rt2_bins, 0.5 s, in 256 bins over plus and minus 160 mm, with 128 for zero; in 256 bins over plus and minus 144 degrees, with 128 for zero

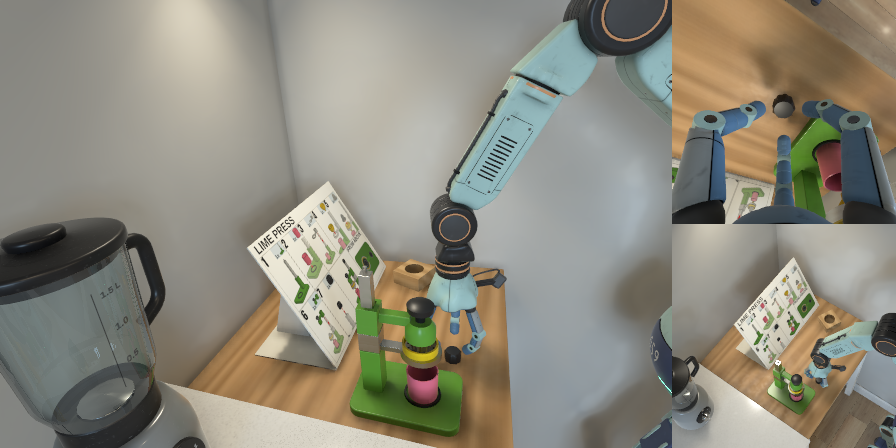R 445 66 890, 0 0 -100, 5 100 0, 48, tips 0 -32 146, 28 16 147, -28 16 146. Base. Camera 400 694 1402, 35 -86 -38, -94 -34 -11

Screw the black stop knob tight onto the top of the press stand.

0 128 128 105 128 128 128 168 128 128 128 128 128 128 128 128 128 128 128 128
